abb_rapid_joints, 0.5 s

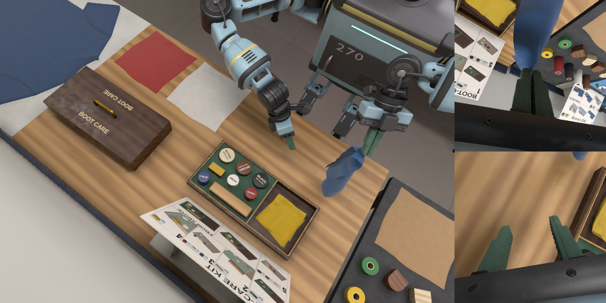R joints 103 41 -99 115 -87 50 -61, 412 -59 117, -3 52 -85, 78 55 31, 50. L joints 144 27 -106 125 85 -90 -61, 436 128 315, 52 24 -82, -42 91 -1, 2. Torso joints 465. Base. Camera 926 -31 969, -37 -19 -91, -56 82 6
T_ROB_R: MoveAbsJ [103.4,41.5,-99.5,114.7,-86.6,50.5,-60.8], vmax, fine, tool0;
T_ROB_R: g_MoveTo 49.6;
T_ROB_L: MoveAbsJ [144.2,26.9,-105.9,125.2,85.4,-90.3,-60.6], vmax, fine, tool0;
T_ROB_L: g_MoveTo 1.7;
Set_torso [465.4];
Set_base [0.0,0.0,0.0];

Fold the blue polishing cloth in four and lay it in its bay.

T_ROB_R: MoveAbsJ [98.5,42.1,-96.4,112.2,-80.5,44.3,-54.1], vmax, fine, tool0;
T_ROB_R: g_MoveTo 52.6;
T_ROB_L: MoveAbsJ [143.7,31.2,-105.4,128.0,82.2,-86.7,-69.2], vmax, fine, tool0;
T_ROB_L: g_MoveTo 4.9;
